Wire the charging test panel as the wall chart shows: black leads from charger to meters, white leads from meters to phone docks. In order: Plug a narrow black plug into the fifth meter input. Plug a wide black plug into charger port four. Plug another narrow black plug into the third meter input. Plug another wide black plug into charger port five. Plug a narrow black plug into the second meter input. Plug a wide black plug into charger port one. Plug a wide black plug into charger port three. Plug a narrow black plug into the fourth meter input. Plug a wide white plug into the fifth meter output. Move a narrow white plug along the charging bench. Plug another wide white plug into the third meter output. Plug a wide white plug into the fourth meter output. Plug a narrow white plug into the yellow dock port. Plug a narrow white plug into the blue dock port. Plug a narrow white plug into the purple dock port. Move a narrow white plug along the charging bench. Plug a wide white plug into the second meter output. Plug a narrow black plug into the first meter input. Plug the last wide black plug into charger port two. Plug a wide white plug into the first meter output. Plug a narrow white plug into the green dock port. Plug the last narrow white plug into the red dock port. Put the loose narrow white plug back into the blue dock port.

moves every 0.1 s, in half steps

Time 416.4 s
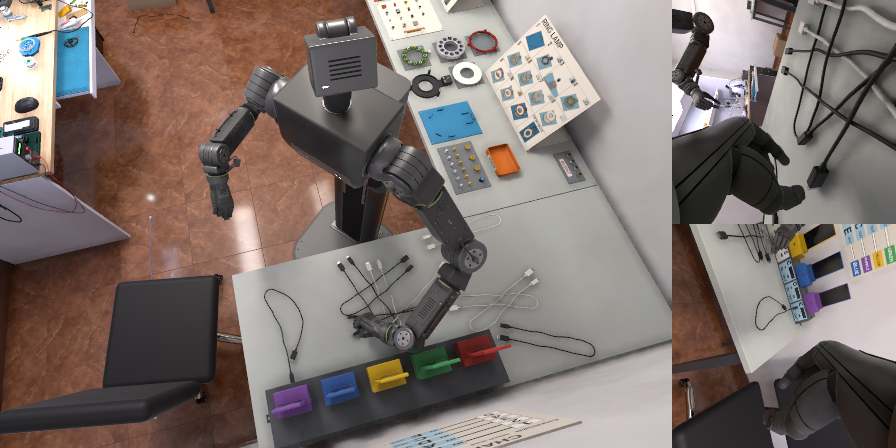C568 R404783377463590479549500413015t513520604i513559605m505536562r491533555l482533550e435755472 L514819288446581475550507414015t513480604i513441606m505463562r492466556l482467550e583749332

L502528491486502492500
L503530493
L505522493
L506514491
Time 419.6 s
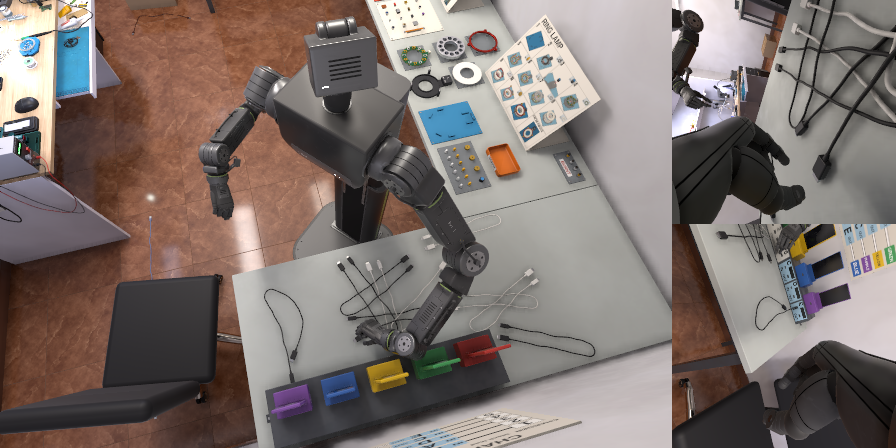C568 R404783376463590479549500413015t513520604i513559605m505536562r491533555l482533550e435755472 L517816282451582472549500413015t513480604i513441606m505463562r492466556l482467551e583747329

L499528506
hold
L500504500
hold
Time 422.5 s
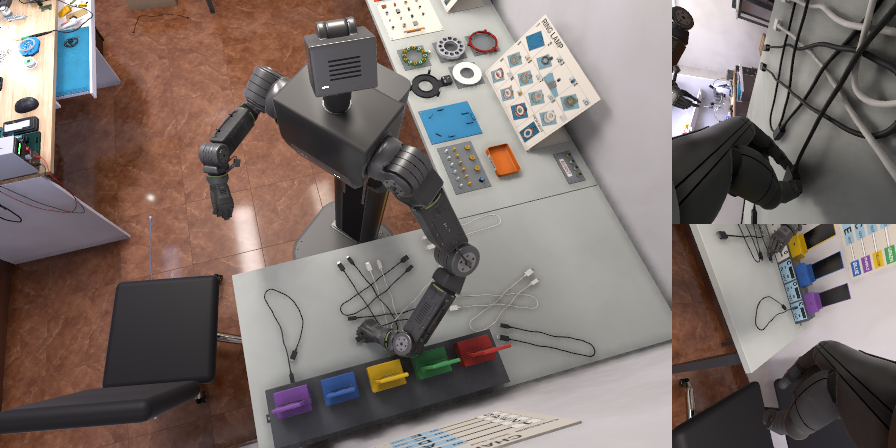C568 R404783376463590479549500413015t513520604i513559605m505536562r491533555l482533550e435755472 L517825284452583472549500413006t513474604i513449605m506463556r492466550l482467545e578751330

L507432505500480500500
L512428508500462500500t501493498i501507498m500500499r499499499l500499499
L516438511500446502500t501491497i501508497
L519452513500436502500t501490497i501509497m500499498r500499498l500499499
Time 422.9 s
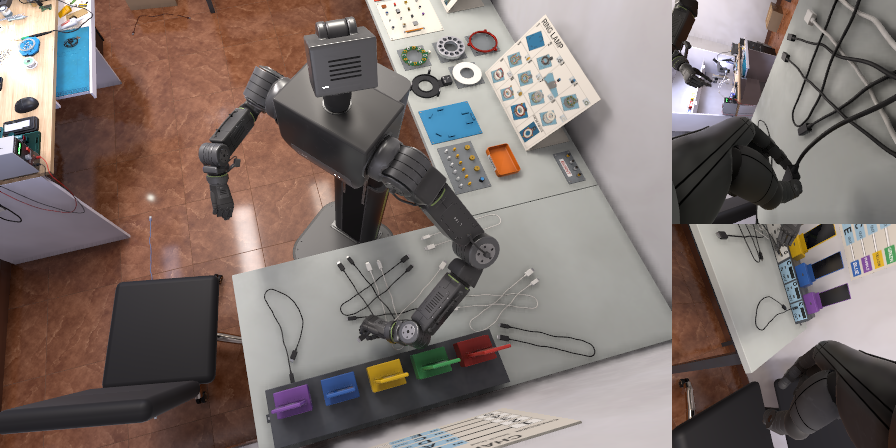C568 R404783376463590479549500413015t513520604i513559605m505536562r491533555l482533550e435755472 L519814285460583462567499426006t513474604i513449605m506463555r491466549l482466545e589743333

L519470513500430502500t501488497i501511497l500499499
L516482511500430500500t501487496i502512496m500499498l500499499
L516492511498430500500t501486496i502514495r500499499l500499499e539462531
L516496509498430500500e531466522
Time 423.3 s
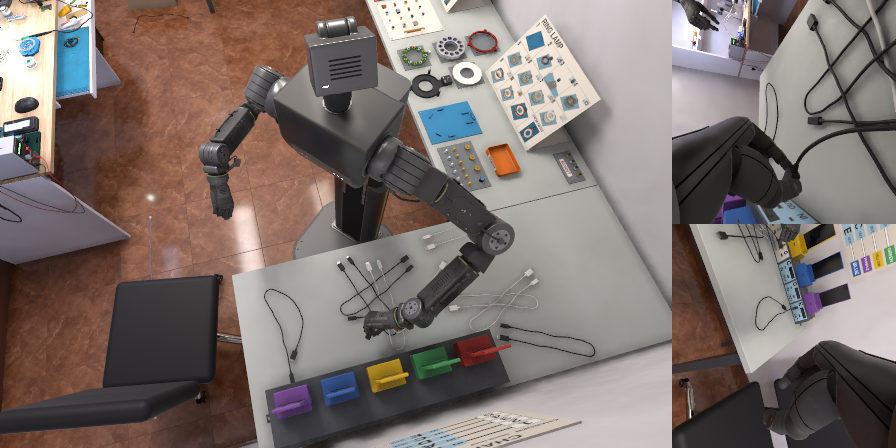C568 R404783377463590479549500413015t513520604i513559605m505536562r491533555l482533550e435755472 L523811286479584449591499460006t513473604i513449605m506462553r492465548l482465543e598737341

L514498511498430502500t501491497i502510497l500500499e516500552
L512498510499432504500t501489497i502511497r499499499e489556608
L517506505498432502500t501488496i502512496e457594647
L526516497500434500500t502486496i502514495e433602648
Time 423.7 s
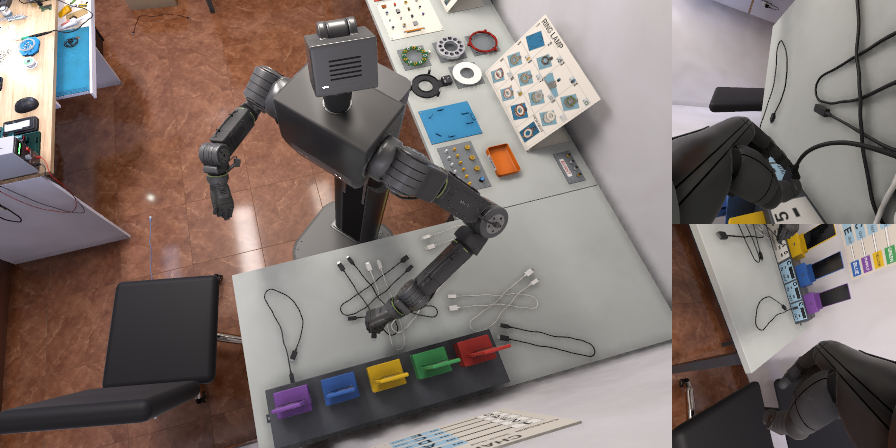C568 R404783377463590479549500413015t513520604i513559605m505536562r491533555l482533550e435755472 L526811287499583444600500498006t513474604i513449606m506462553r491464547l481465543e598742355

L527526482500446498500e428584602
L524532465500460498500e436564549
L517534452500474498500e451546508
L515532450500480500500
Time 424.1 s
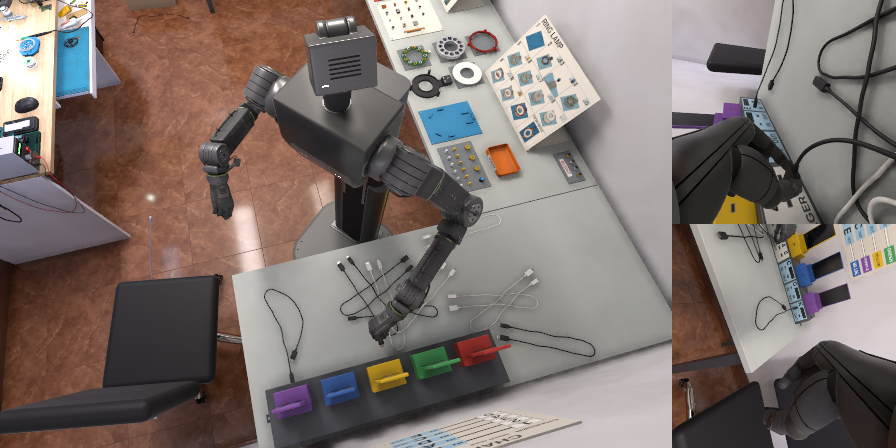C568 R404783377463590479549500413015t513520604i513559605m505536562r491533555l482533550e435755472 L531816281512583446598500521006t513473604i513449606m506462553r491464547l481465543e588754367

L510522466
L505510483500494500500
Lt501488496i502511496
Lt500493498i501507498
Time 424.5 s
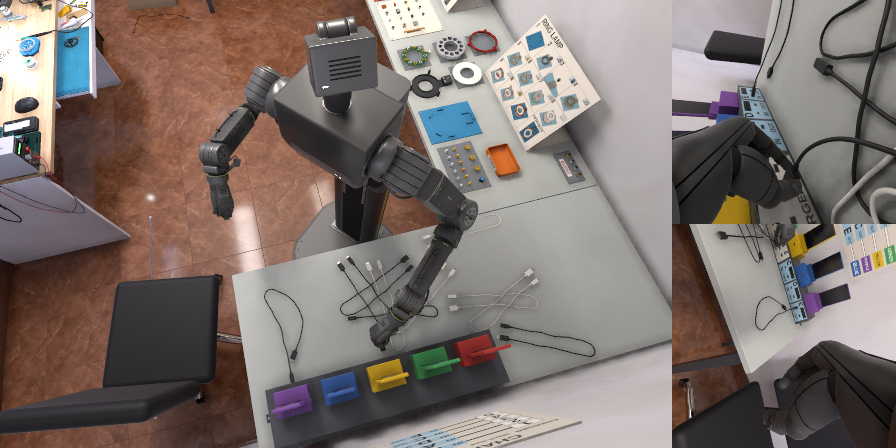C568 R404783377463590479549500413015t513520604i513559605m505536562r491533555l482533550e435755472 L532819278514583446597500525006t513473604i513449606m506462553r491464547l481465543e585757365

Lt501494498i501506498r500500501l501500501
L498500500m500501501
L497504496494500499500t501494498m500501502l501501501
L494506491489502498500r500501501l500501501
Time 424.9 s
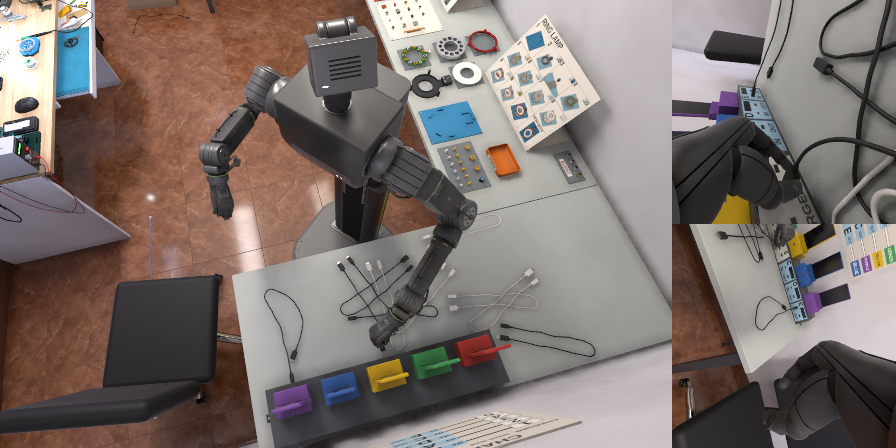C568 R404783377463590479549500413015t513520604i513559605m505536562r491533555l482533550e435755472 L531819278514583446597500525006t513474604i513449605m506463554r491464548l482465543e584757365

L496508489489502498500
L497506486
L500506488
L500504488
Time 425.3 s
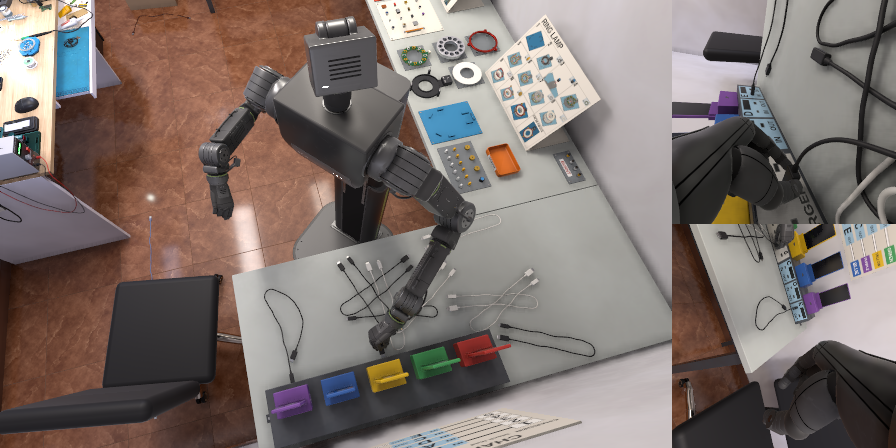C568 R404783377463590479549500413015t513520604i513559605m505536562r491533555l482533550e435755472 L531820275514580442597500524006t513474604i513449605m506463555r491465549l482466544e583758364

L500500490
L500500492
hold
hold
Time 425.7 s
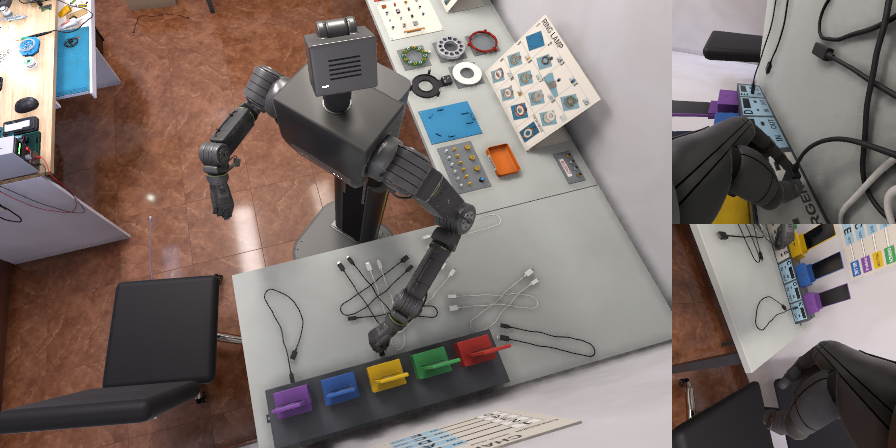C568 R404783377463590479549500413015t513520604i513559605m505536562r491533555l482533550e435755472 L531820274514580442597500524006t514474604i513449605m506463555r491465549l482466544e583758362

Lt499492498i501507498
Lt499491497i501509497m500500499r500499499
Lt499489497i501510497l500499499
L502498498t500485495i502515495
Lt502474489i505525488l501500500
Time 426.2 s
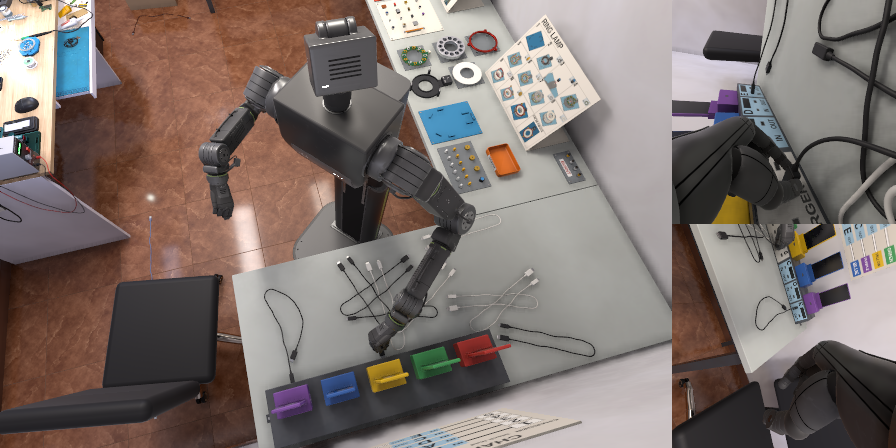C568 R404783377463590479549500413015t513520604i513559605m505536562r491533555l482533550e435755472 L531820274514580442597500524005t514474604i513449605m506463554r491464548l481465543e583758362

L502496500t504465481i508534479
L504498499l501500500
Lt504465481m500499499r500500499
L504500497500500498500t502472487i506528485l500499499
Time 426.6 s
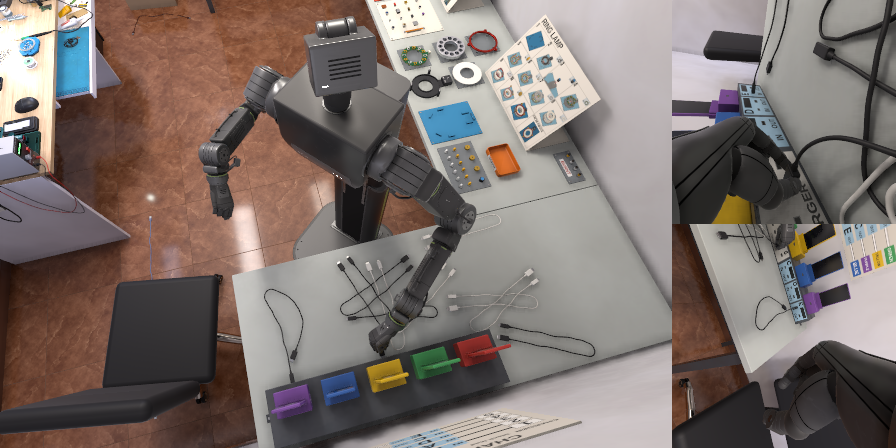C568 R404783377463590479549500413015t513520604i513559605m505536562r491533555l482533550e435755472 L531820274514580442597500524004t514472604i513450605m506463554r491464548l482465544e583758362

L503500495
L503498493500502498500t503469484i507532482
L502498491500504498500t504465481i508534479
L504500491500504498500
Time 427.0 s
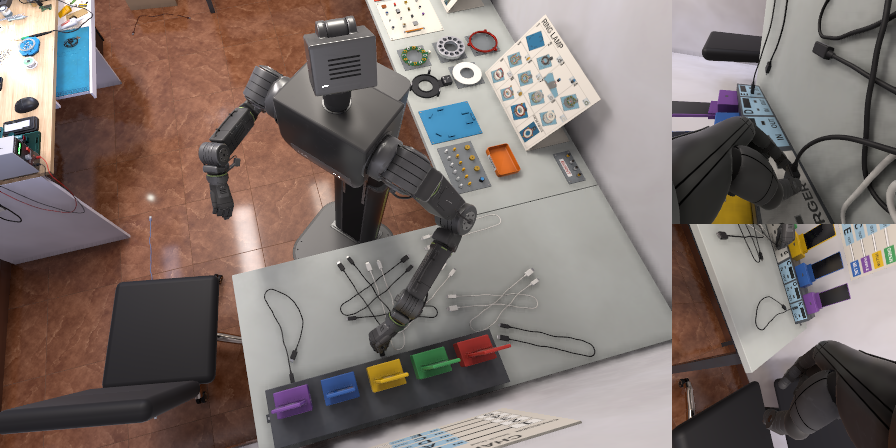C568 R404783377463590479549500413015t513520604i513559605m505536562r491533555l482533550e435755472 L531819273514580442597499523004t514472604i513450605m506462553r491464547l482464543e584757361

L506500489501504496500
L506500487501504496500t503466481
L505500485501504496500
L507500484499504496500
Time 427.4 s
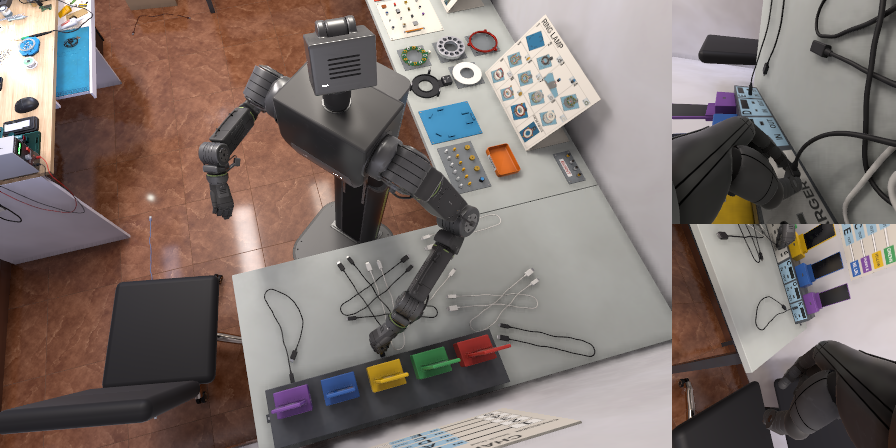C568 R404783377463590479549500413015t513520604i513559605m505536562r491533555l482533550e435755472 L532819273515580442598497521004t514472604i513449605m506462553r491464547l482464543e585756359

L507500484499504496500
L506500487500504498500
hold
hold
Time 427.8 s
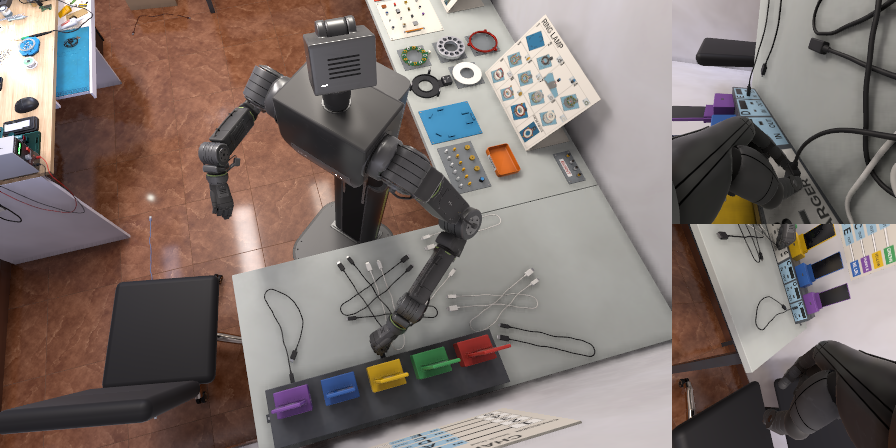C568 R404783377463590479549500413015t513520604i513559605m505536562r491533555l482533550e435755472 L532819272514580442598496518004t515472604i513449605m506462553r491464547l482464543e586755357

hold
L503500495
L500500498
L498500502t501467482i508535478
L497500507
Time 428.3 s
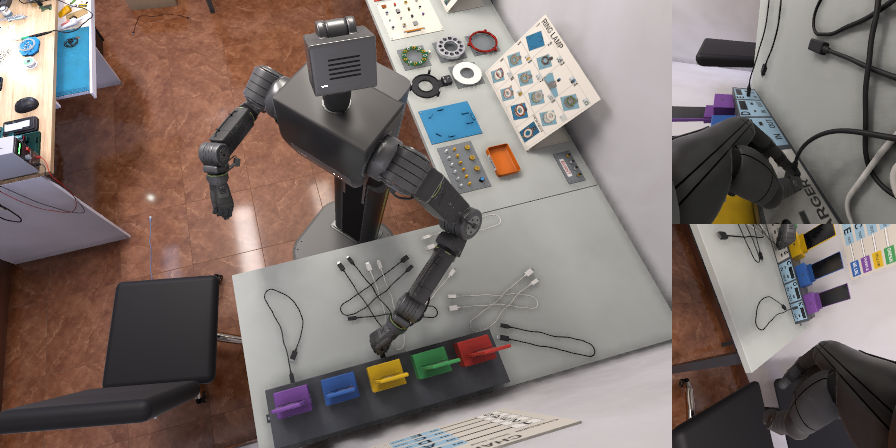C568 R404783377463590479549500413015t513520604i513559605m505536562r491533555l482533550e435755472 L532819272514580442598496518004t515472604i513449605m506462553r491464547l482464543e586755358

hold
Lt501469484i507533481
Lt500474488i506528485r500499499
Lt501471486i507531483
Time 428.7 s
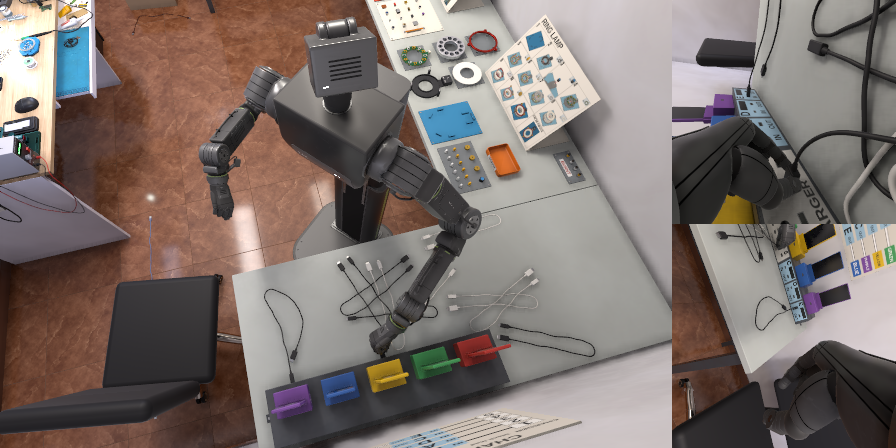C568 R404783376463590479549500413015t513520604i513559605m505536562r491533555l482533550e435755472 L532820272514580442598496519004t513472604i513449605m506462553r491464547l482464543e586756358

Lt502467483i507534479
Lt501473487i505528485
Lt500490497i502510497
Lt500501500i500499500
Lt500501500i499499500
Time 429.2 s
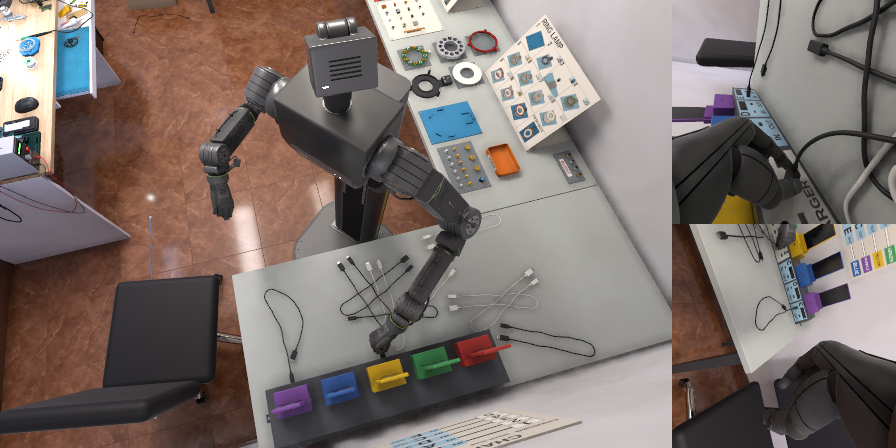C568 R404783376463590479549500413015t513520604i513559605m505536562r491533555l482533550e435755472 L532820272514580442598496519006t513474604i513448606m506462553r491463546l482464543e585756359

Lt500501500i499498500
Lt500502500i500498500
Lt500505500i500495500m500500501r500501501l500501501
Lt500507500i500495500m500499503r500501502l501502502
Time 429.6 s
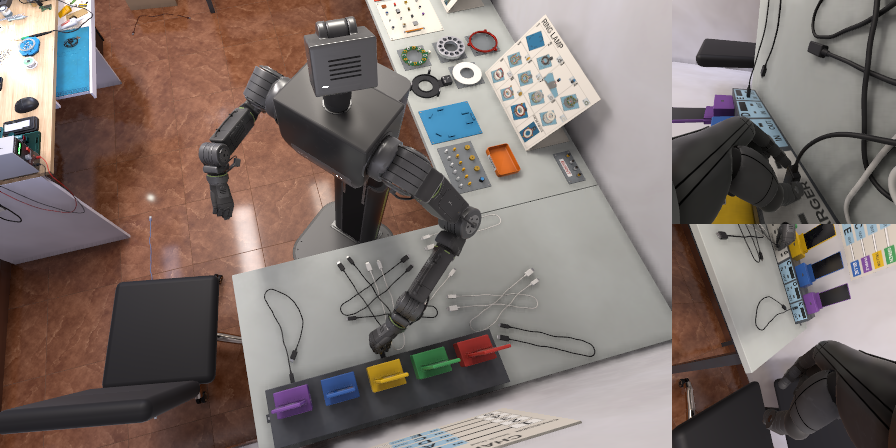C568 R404783377463590479549500413015t513520604i513559605m505536562r491533555l482533550e435755472 L531819273514580442598496518012t513478604i513444606m506462553r492464547l482465543e585756359

Lt500504500m500501505r500502505l501503504
Lm500500505r500501503l500501505
Lm499500505r500501505l500501503
Lr500501504l500501502
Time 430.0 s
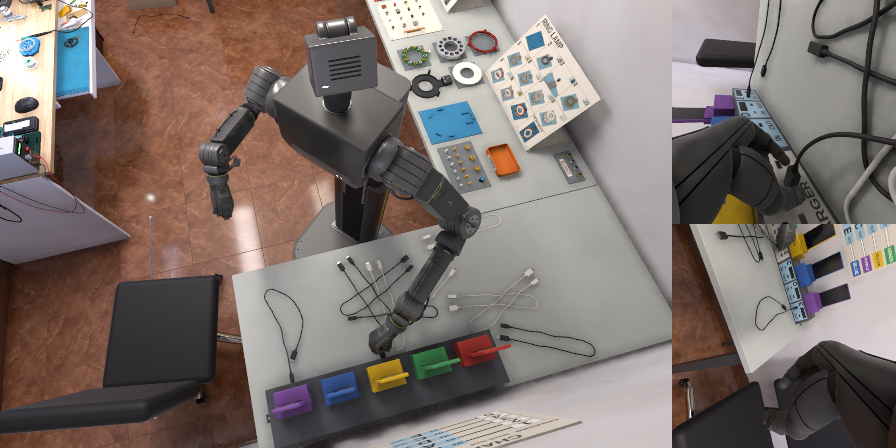C568 R404783377463590479549500413015t513520604i513559605m505536562r491533555l482533550e435755472 L531819273514580442598496518017t513481604i513441606m505462559r492466552l482467548e585756359

L501496504r500501504l500500501
L495478517m500500501r500500502l500500501
L492460530500502500500r500500501l501500501
L486452542500512500500l501500501
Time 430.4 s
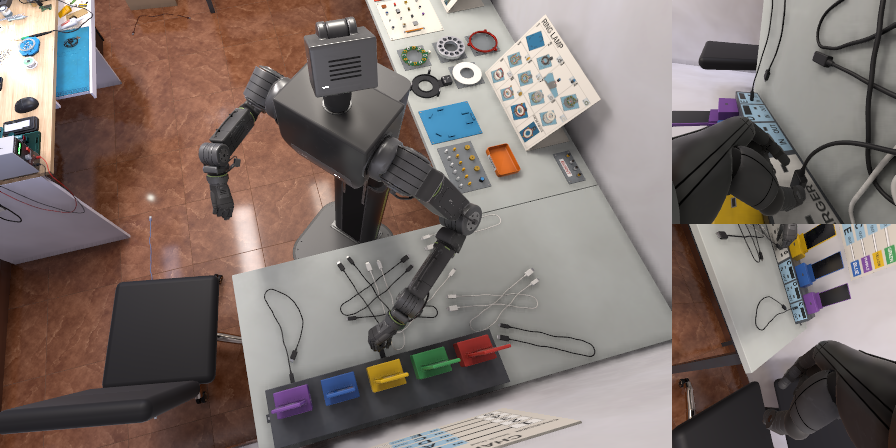C568 R404783377463590479549500413015t513520604i513559605m505536562r491533555l482533550e435755472 L531816276514580442598496518017t513481604i513441606m505462560r492466555l482468549e586755361

L484454544500526500500m500501501l500500501
L478470543500546500500e567426448
L475484538500558502500
L477496529500558502500m500500501
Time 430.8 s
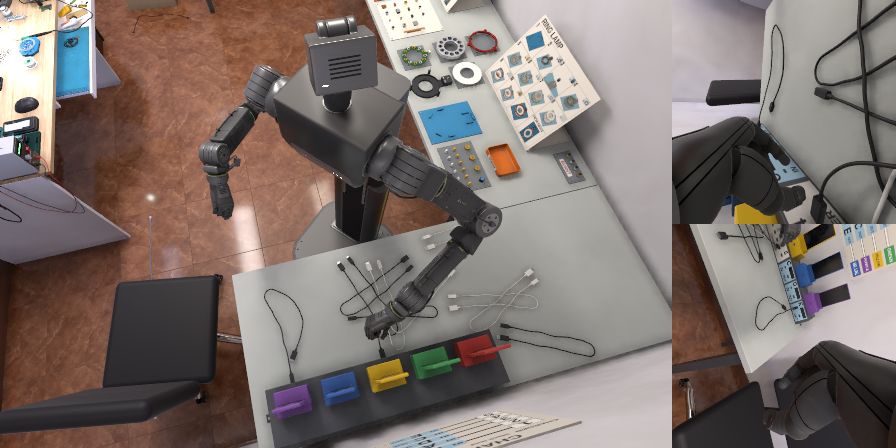C568 R404783377463590479549500413015t513520604i513559605m505536562r491533555l482533550e435755472 L527811282501580440600495496016t513481604i513441606m505463561r492466555l482468550e596745356

L482500524500550502500m500500501
L485500519502544502500e517396366
L491502518502544500500e503434410
L491500518502552500500e493486465
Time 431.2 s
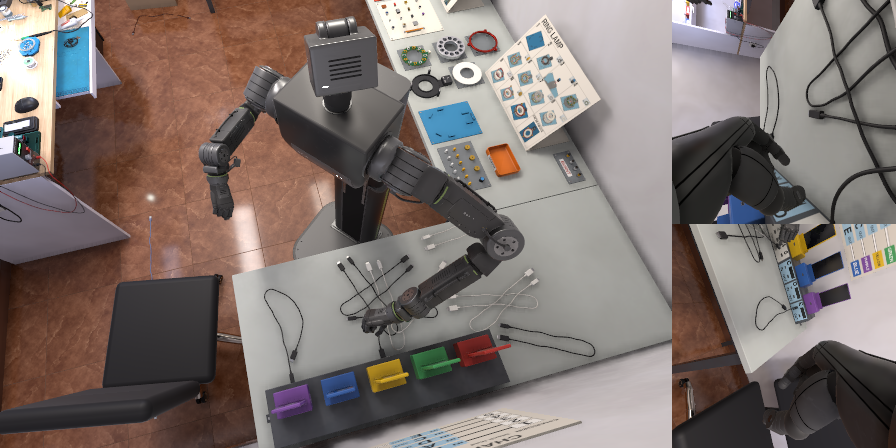C568 R404783376463590479549500413015t513520604i513559605m505536562r491533555l482533550e435755472 L523811286482580443594496465016t513481604i513441606m505463562r492466555l482468550e600729335

L486500521500562500500
L479496527501568504500
L476496525501570504500
L478498523500570502500
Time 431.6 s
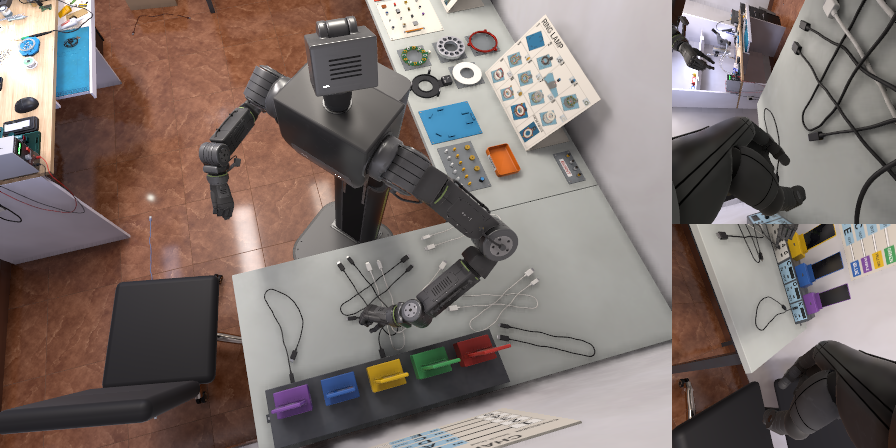C568 R404783377463590479549500413015t513520604i513559605m505536562r491533555l482533550e435755472 L519811291461580455573497432016t513481604i513441606m505463562r492466555l482468550e598734336

L474500523500572500500
L469502530502570500500
L468508533502568500500
L471520530502564500500
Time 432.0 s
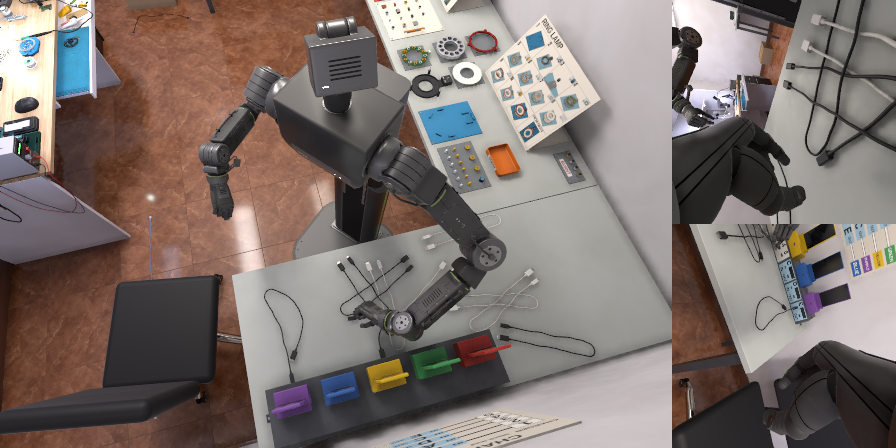C568 R404783376463590479549500413015t513520604i513559605m505536562r491533555l482533550e435755472 L514811296447580472544498410016t513481604i513441606m505463562r492466555l482468550e592739331

L480536522502554500500
L488550512502542500500
L495546505500528500500
L498528502
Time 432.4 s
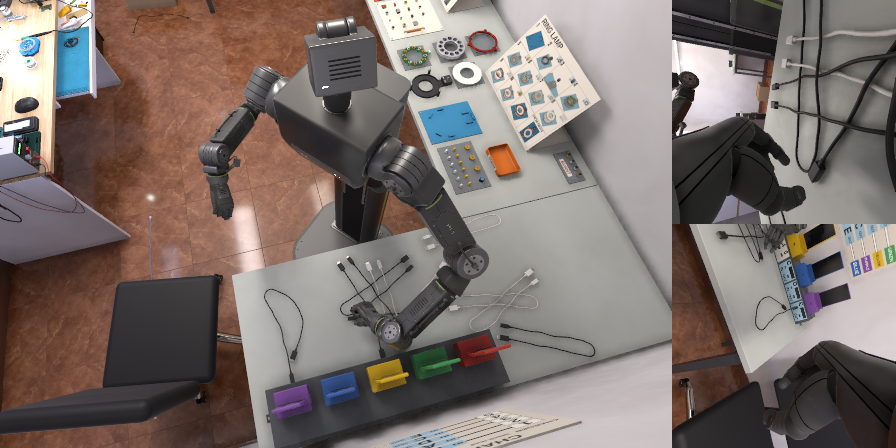C568 R404783376463590479549500413015t513520604i513559605m505536562r491533555l482533550e435755472 L511818299441580488518499402016t513481604i513441606m505463562r492466555l482468550e583746327

L500510502500506498500
L500502502
hold
hold
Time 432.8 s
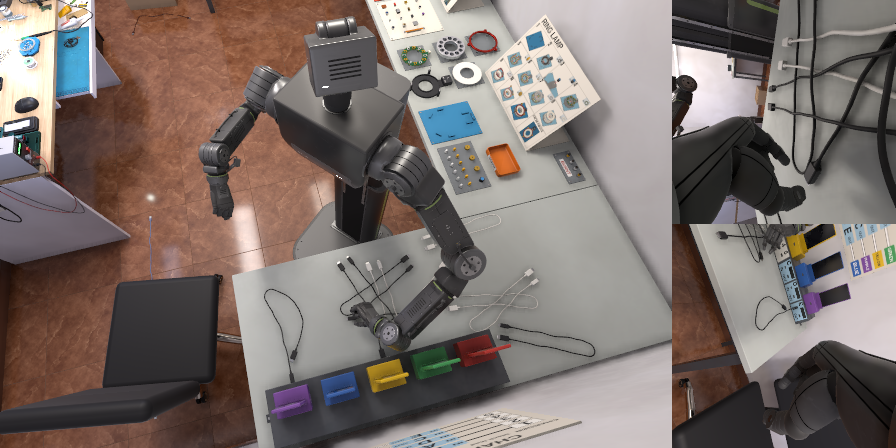C568 R404783377463590479549500413015t513520604i513559605m505536562r491533555l482533550e435755472 L511820299441580490515498401016t513481604i513441606m505463562r492466555l482468550e581747327

L498482500502506500500e504488487
L496470499502510500500e501480475
L496486499502510500500e495484473
L496514501502506500500e485500485
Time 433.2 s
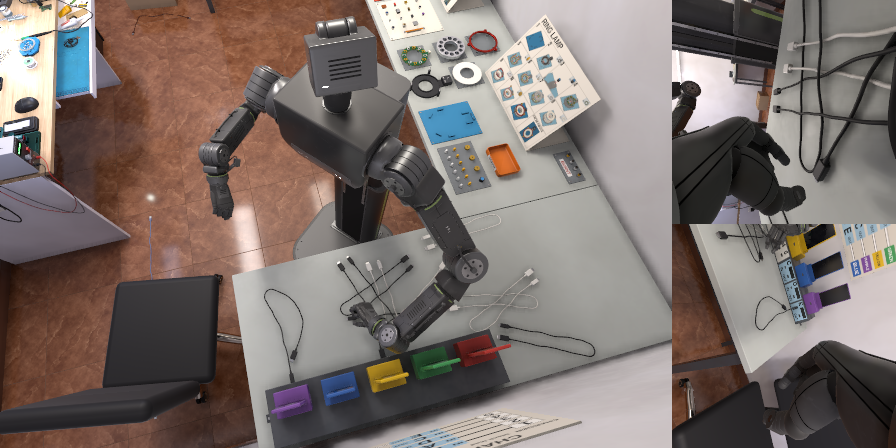C568 R404783376463590479549500413015t513520604i513559605m505536562r491533555l482533550e435755472 L511817299441581493511499401016t513481604i513441606m505463562r492466555l482468550e581744324

L498526502
hold
hold
hold
hold
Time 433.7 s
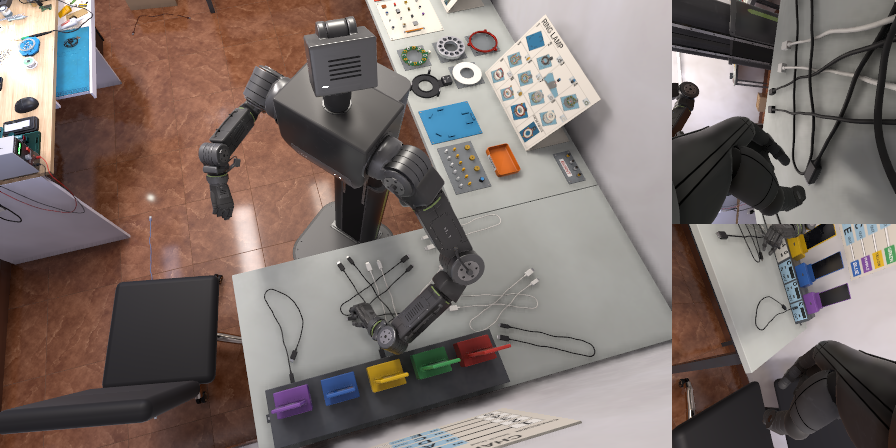C568 R404783376463590479549500413015t513520604i513559605m505536562r491533555l482533550e435755472 L510820299441581494510500401016t513481604i513441606m505463562r492466555l482468550e579746323

L519500502t499495500i500507499
L536504505t499490500
L538510505i500506500
L527516505t500496500i500504500
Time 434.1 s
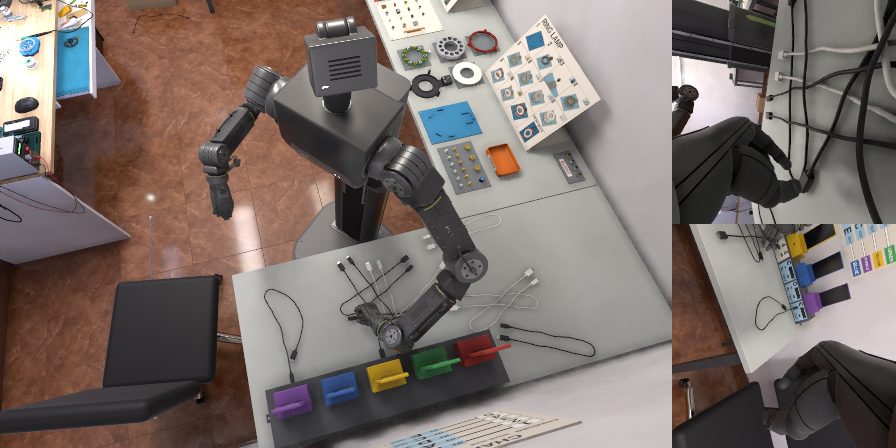C568 R404783376463590479549500413015t513520604i513559605m505536562r491533555l482533550e435755472 L515821299441581494510500401005t512472604i513448605m505463562r492466555l482468550e581744324

L513522504i500501500
L505524503500502498500t501491497i501510497m500500499r500500499
L500526502t500499500i500502500m500501500r500500501
L498524502t501494498i501506498r500499500
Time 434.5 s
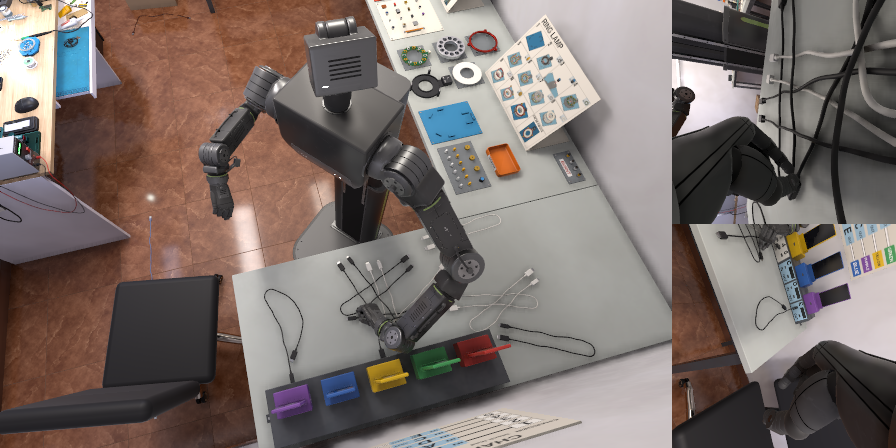C568 R404783376463590479549500413015t513520604i513559605m505536562r491533555l482533550e435755472 L516825299441581495509500400000t513468603i514454604m505463562r492466555l482468550e580746324

L500516500t501488495i502512495m500500498r500500498l501499498
L500508502t500501500i500501500m500499500r499500500l501500500
Lt501495499i501504499m500500499r500500499l501500499
Lt501490496i502510495m500500497r500500498l500500498
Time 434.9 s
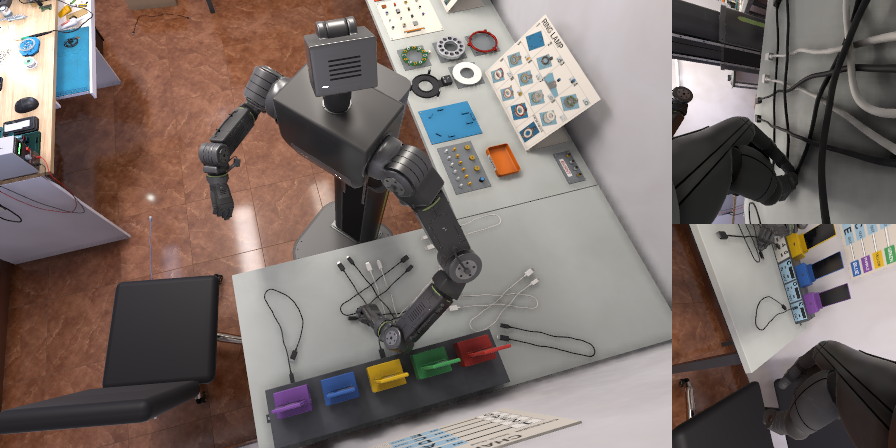C568 R404783377463590479549500413015t513520604i513559605m505536562r491533555l482533550e435755472 L516827299442581494509500400000t513466603i514456604m505463561r491466554l482467549e579748325

Li502511495m500500497
Lt501492497i501508497m500500498
Lt500498499i500503499m500500501l501500500
Lt500508501i499492501m500500502r500500502l500500501
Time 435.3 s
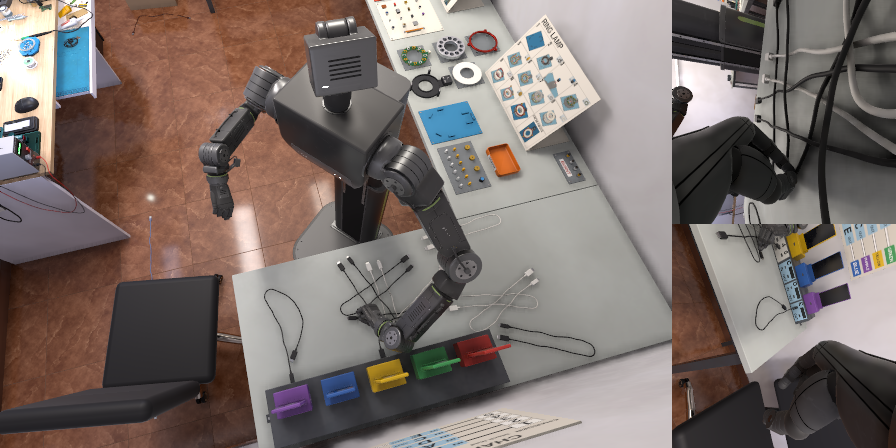C568 R404783376463590479549500413015t513520604i513559605m505536562r491533555l482533550e435755472 L516827299442581494509500400000t513465602i514457603m505463559r492466552l482467547e579748325

Lt500515502i499485502m500501503
Lt500516502i498484502m500500502l500500501
Lt500511501i499488501m500500502r500500502l500500501
Lt500504501i499492501l500500501
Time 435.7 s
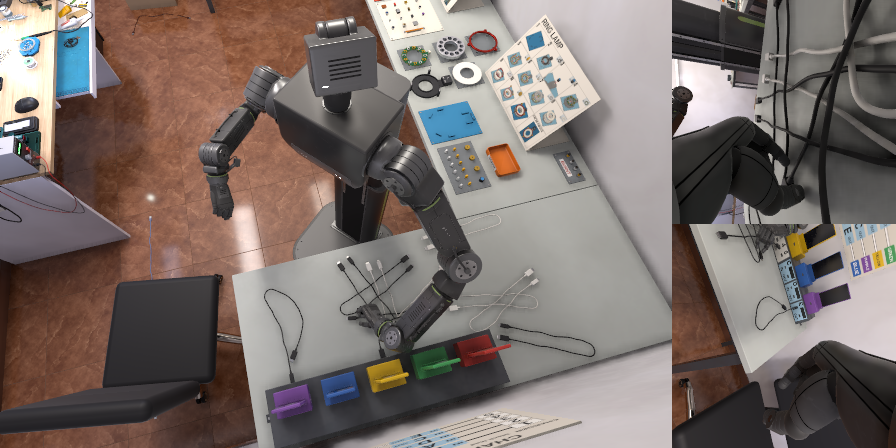C568 R404783376463590479549500413015t513520604i513559605m505536562r491533555l482533550e435755472 L516827299442581494509500400015t513480604i513442605m505464562r492466555l482467548e579747325

Lt500501500l500500501
Li500497500l500500501
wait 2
Lt500499500i501500500
Lt501494499i501506499m500500499r500500499
Lt501491498i501510498m500500497r500500497l501500498
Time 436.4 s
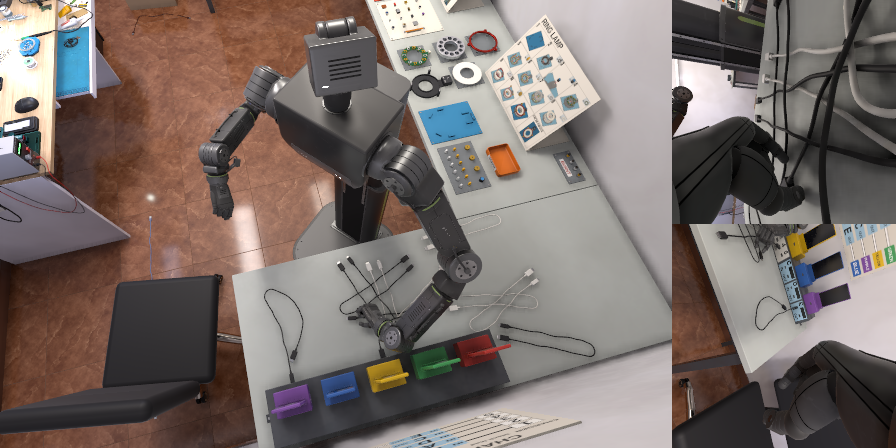C568 R404783377463590479549500413015t513520604i513559605m505536562r491533555l482533550e435755472 L516827299442581494509500400017t512480604i513439605m505463562r492466555l482467549e579747325

hold
L494500499t500495499m500500497
L487498498t499507502i499495502m500500502r500500502l500500502
L482498500m500500502r500500502l500500501
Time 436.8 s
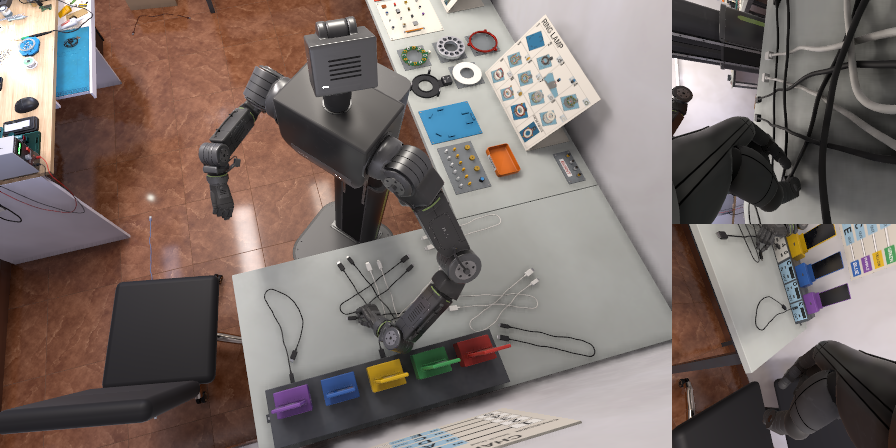C568 R404783376463590479549500413015t513520604i513559605m505536562r491533555l482533550e435755472 L516827299442581494509500400004t513472602i514448603m505464559r492466553l482467548e578748324

L482498500i499494502l500500502
L482500500i499496500m500500502r500500501
L482500500
Li500498500
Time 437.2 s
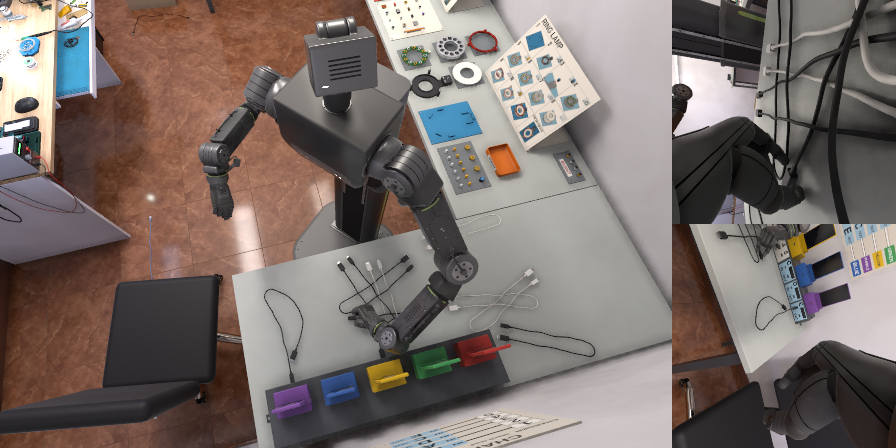C568 R404783377463590479549500413015t513520604i513559605m505536562r491533555l482533550e435755472 L512827299442581494509500400015t512480605i512441605m505464562r492466555l482467550e576749324

Li500499500
Lt501500500i500501500
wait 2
L504500497499506496500t501494500i500505500
L507500495501512494500e488492480
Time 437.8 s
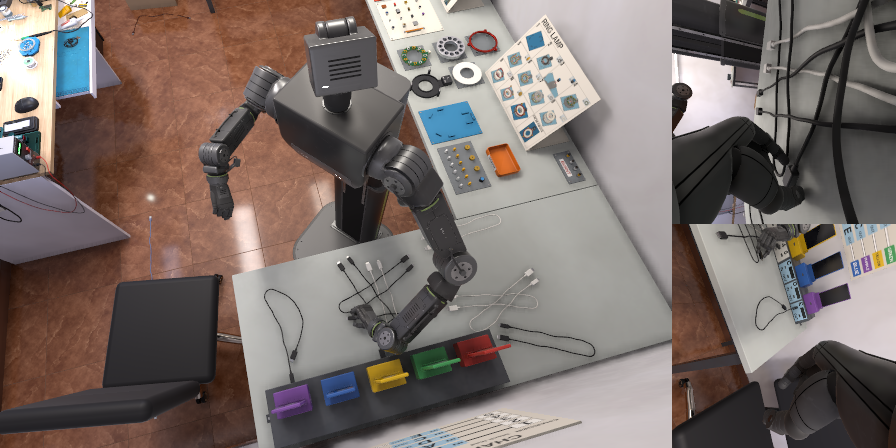C568 R404783377463590479549500413015t513520604i513559605m505536562r491533555l482533550e435755472 L512827299442581495509500400015t512480605i512441605m505464563r492466555l482467550e576749324

L509500494501512494500i500505500e490492478
L506500499501508496500t501495500i501505500
Lt501495500i501505500
L502502502t501495500i501506500
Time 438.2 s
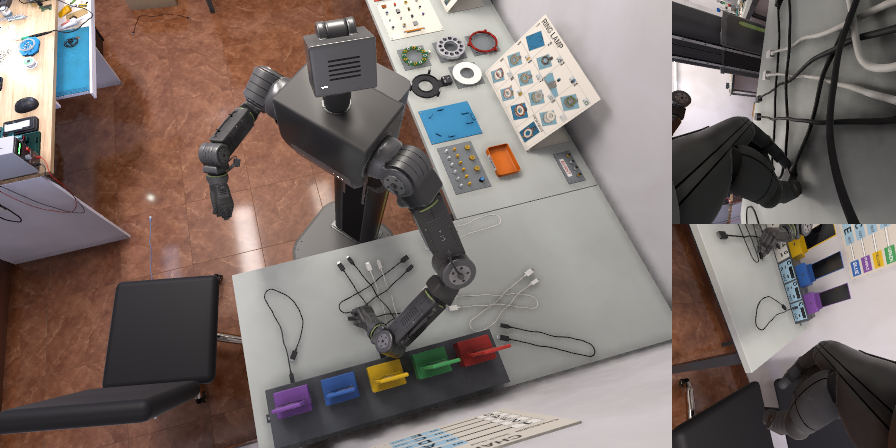C568 R404783377463590479549500413015t513520604i513559605m505536562r491533555l482533550e435755472 L513827298444583498503500400006t512473605i513446606m505464563r492466555l482467550e575748321

Lt501494500i501506500
Lt500495500i501507500
Lt501498499i501504499
Lt501493498i502509497m500500499r500500499
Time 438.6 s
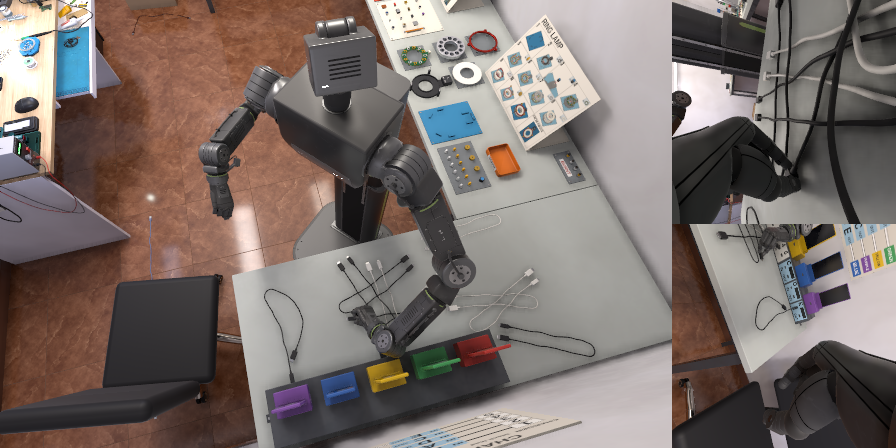C568 R404783377463590479549500413015t513520604i513559605m505536562r491533555l482533550e435755472 L513827298444583498503500400002t512471605i513448607m505464563r492466555l482467550e574748321

Lt501489496i502513495m500500497r500500498l500500498
Lt501487495i503516494
Lm500500497r500500497l501500498
L500498500t502487495m500500497l501499498
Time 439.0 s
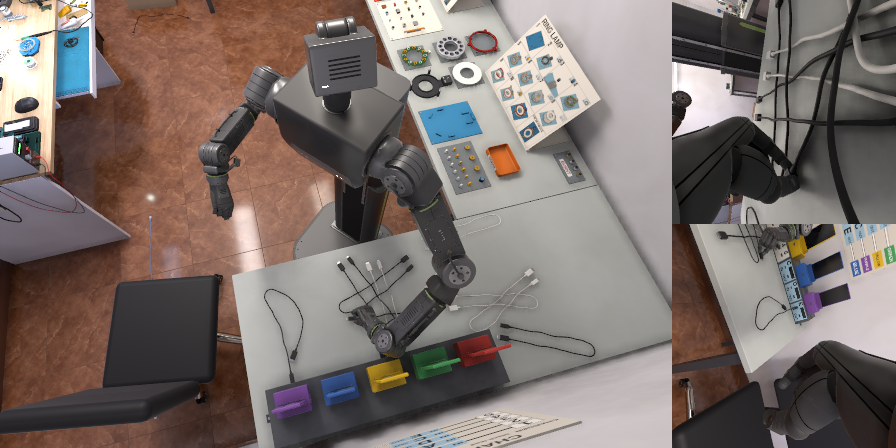C568 R404783377463590479549500413015t513520604i513559605m505536562r491533555l482533550e435755472 L513827298444583499503500400001t512469604i513449606m505464560r492466553l482467548e574748321

L500476498r500500498e514478489
L500448498500498500500m500500497r500500498l500500498e531458484
L499416496500486500500t501491497i501511496r500500498l500500498
L499396496500472500500t501492498i501510497m500500497r500500498
